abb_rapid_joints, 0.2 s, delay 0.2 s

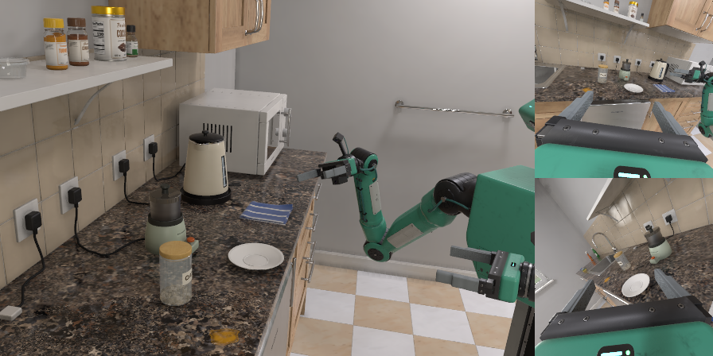R joints -5 41 59 141 -110 70 26, 423 -487 195, 99 9 -7, 5 -93 -37, 110. L joints 40 21 -13 129 -109 67 -2, 524 59 202, 43 -90 -7, -90 -43 0, 110. Torso joints 515. Camera 1306 570 649, -53 -78 -32, -83 55 5
T_ROB_R: MoveAbsJ [-4.8,41.4,58.6,141.1,-110.3,69.6,26.3], vmax, fine, tool0;
T_ROB_R: g_MoveTo 110.0;
T_ROB_L: MoveAbsJ [40.4,20.8,-13.0,129.4,-109.3,67.4,-2.2], vmax, fine, tool0;
T_ROB_L: g_MoveTo 110.0;
Set_torso [515.1];

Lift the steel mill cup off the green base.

T_ROB_R: MoveAbsJ [-3.4,45.5,54.1,137.4,-113.1,68.9,26.3], vmax, fine, tool0;
T_ROB_L: MoveAbsJ [40.3,20.8,-13.0,129.4,-109.3,67.3,-2.3], vmax, fine, tool0;
